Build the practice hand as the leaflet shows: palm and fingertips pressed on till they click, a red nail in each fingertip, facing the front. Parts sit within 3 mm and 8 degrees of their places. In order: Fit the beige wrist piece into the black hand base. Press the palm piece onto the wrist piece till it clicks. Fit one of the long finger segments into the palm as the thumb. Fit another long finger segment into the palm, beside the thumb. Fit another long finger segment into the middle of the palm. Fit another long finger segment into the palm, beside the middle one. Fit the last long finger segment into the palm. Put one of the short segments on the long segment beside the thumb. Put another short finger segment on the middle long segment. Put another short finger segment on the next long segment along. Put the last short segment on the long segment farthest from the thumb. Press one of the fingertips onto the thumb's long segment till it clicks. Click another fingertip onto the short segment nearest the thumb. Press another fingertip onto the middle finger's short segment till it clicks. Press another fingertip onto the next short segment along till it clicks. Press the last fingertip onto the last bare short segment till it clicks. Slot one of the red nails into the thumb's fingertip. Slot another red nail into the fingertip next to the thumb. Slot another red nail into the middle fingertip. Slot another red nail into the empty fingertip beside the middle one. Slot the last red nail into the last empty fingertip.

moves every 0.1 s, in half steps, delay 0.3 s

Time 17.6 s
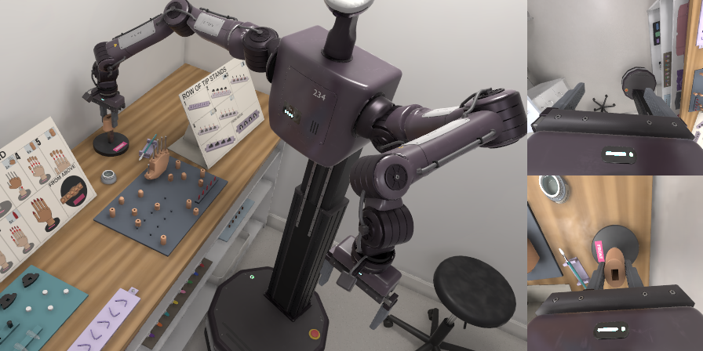C541 R406779611500600499412501547034e468665607 L570686378500600500429500570110e626608430

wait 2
R504496499
R504496497
R504496497
hold
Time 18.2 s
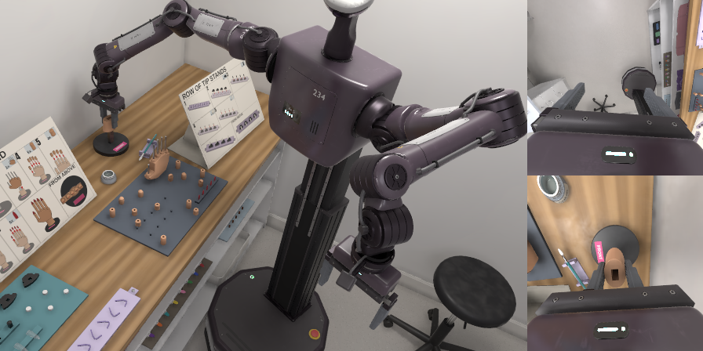C541 R406780611501600499412501547034e468665606 L570686378500600500429500570110e626608430

hold
R504514497
R504532497
R502548498
R504556497
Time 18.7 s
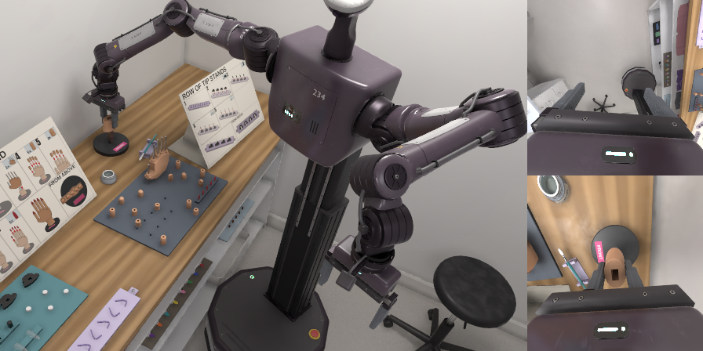C541 R406780611500600500412500547034e468665607 L570685379500600500429500570110e626608430

R504548497500500502500
R504534497
R504522497
R504514497500500500518
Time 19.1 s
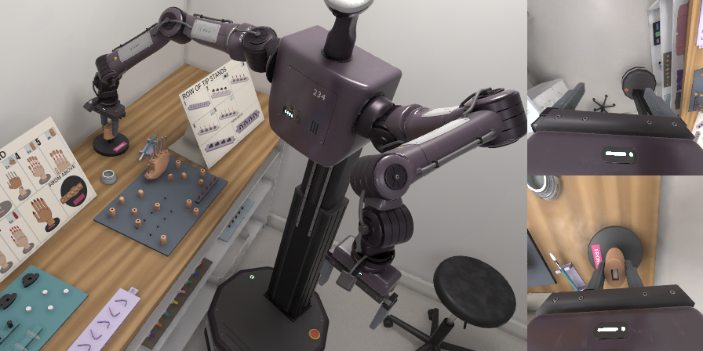C541 R406790611500600500412501547034e465670601 L570686379500600500429500570110e625608430

hold
hold
hold
hold
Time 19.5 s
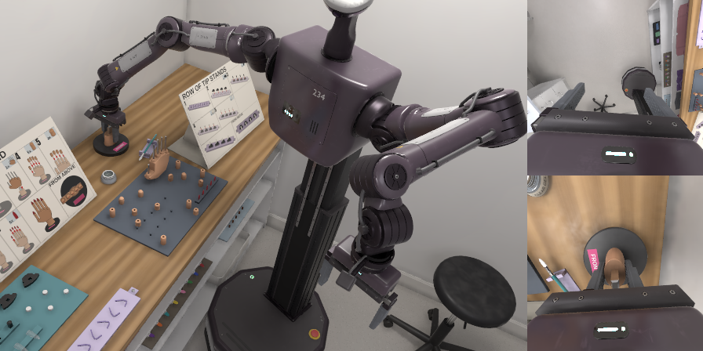C541 R406796611500600500412500547034e464675598 L570685379500600500429500570110e626608430

hold
R502498502
R502494502
R502480500
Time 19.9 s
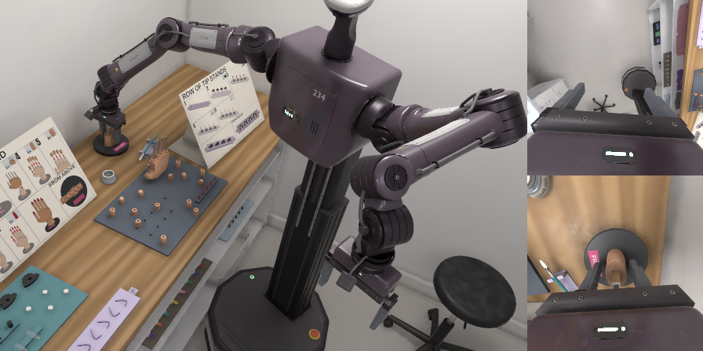C541 R406796611500600500412500547052e464675598 L570686378500600500429500570110e626608430

R502462500
R502436502
R506416501500500500490
R513404495
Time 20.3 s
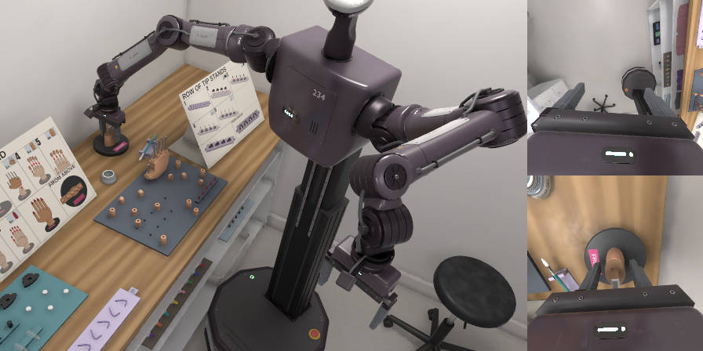C541 R406794611500600500412500547052e464674599 L570686378500600500429500570110e626608430

R524404485
R545414469500498498500
R566428453500496498500e559486556
R581442442e563494553
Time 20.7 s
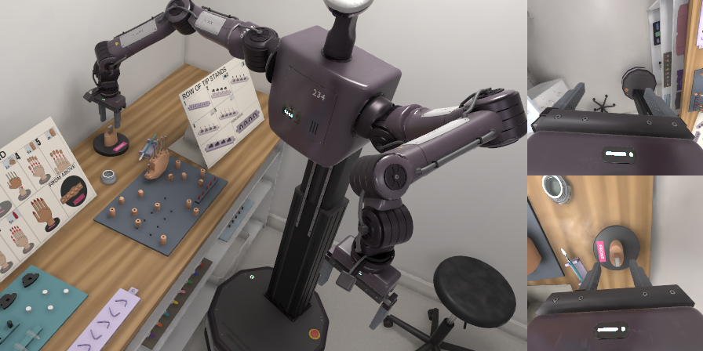C541 R408775610499600500412500547052e469664609 L570686379500600500429500570110e626608430

R591456434500496500500e559496544
R595466433e551494533
R595470431500498498500e539498525
R593474432500496498500
